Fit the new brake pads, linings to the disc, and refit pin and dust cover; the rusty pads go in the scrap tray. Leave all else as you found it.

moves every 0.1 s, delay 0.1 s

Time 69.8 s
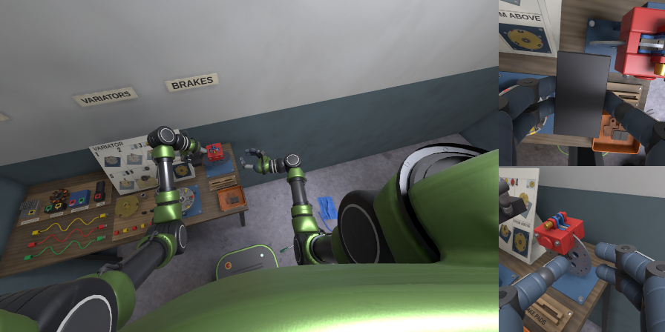C560 R496680368426528561564500577025t500478645i512521647m488521646e551655262 L438679367495598517596500527037t500525644i512471646m488471646e438646270

L540501544
L535503537
L527502529
L517501517
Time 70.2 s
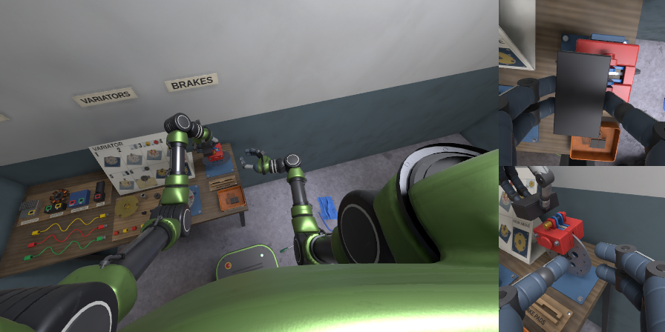C560 R496680368426528561564500577025t500478645i512521647m488521646e551655261 L450678381495599516596501527037t500525644i512471646m488471646e441639282

hold
hold
hold
hold
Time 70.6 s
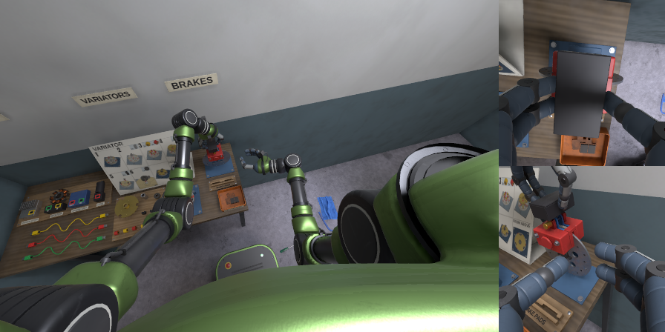C560 R496680368426528561564500577025t500478645i512521647m488521646e551655261 L454679385495599516596500527037t500525644i512471646m488471646e442636286

L501506498t500468485
L502512498500500501500
L503516497499500501500
L502516498499499502500
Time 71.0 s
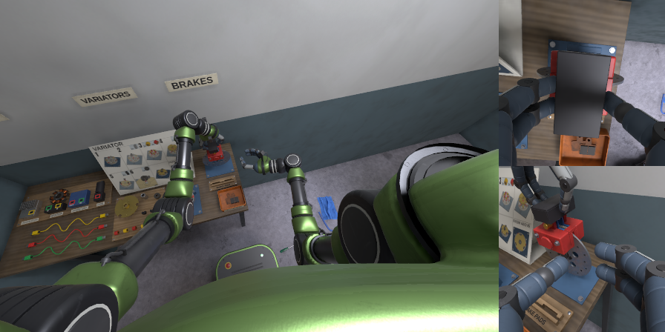C560 R496680368426528561564500577025t500478645i512521647m488521646e551655261 L454681385495599516596501527037t500526644i512471646m488471646e443637285

L502515498
L501513498
L500512498
L500512499
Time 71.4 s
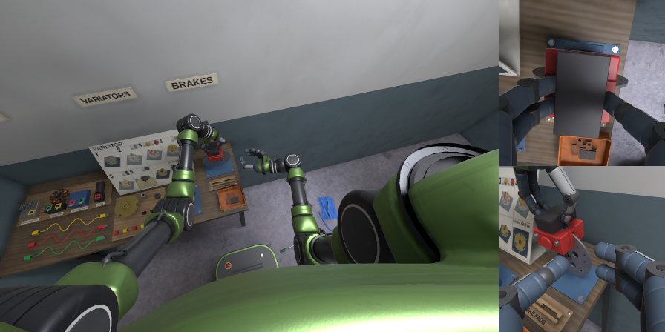C560 R496680368426528561564500577025t500478645i512521647m488521646e551655261 L455686385493599515596502528037t500525644i512471646m488471646e443637285

L500513499
L500516499
hold
L500515499
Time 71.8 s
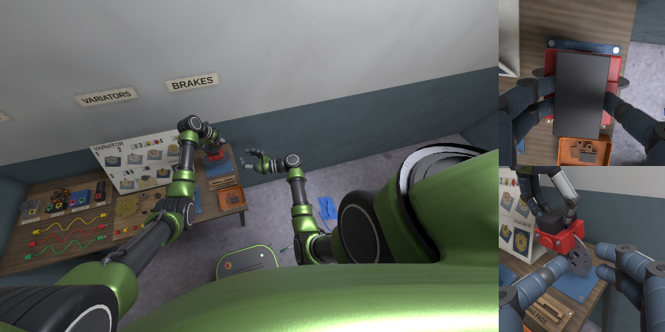C560 R495680369426528561564500577025t500478645i512521647m488521646e551655263 L455687386493598516596502528037t500525643i512471646m488471646e443637287

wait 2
L500511499
L500508499
L500505499
L500501499
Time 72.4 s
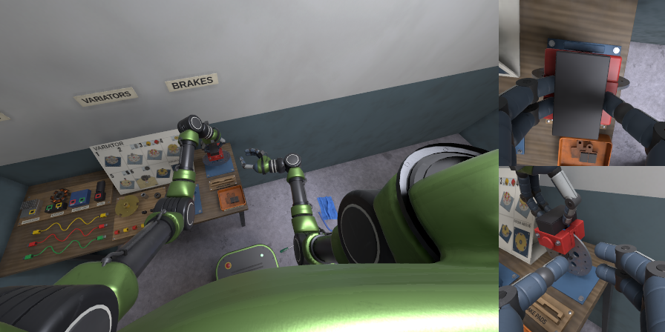C560 R495680369426528561564500577025t500478645i512521647m488521646e551655263 L455687386492598516596503528037t500525643i512471646m488471646e443637287

L500498499
L500496499
L500495499
hold
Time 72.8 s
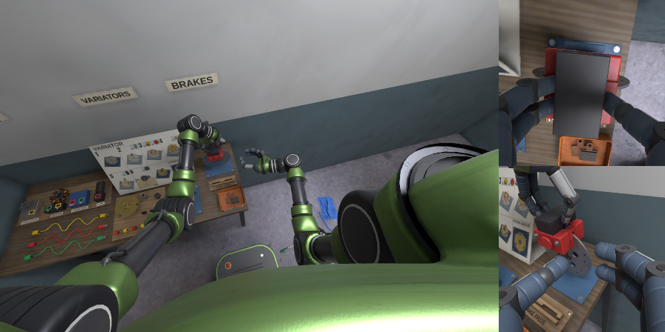C560 R495680369426528561564500577025t500478645i512521647m488521646e551655262 L455686385493599515596503528037t500525643i512471646m488471646e443637286

hold
hold
Lt500483494i500515496m500515496
L501495499t500499500i500501500m500501500
L501494499t500501500i500499500m500499500
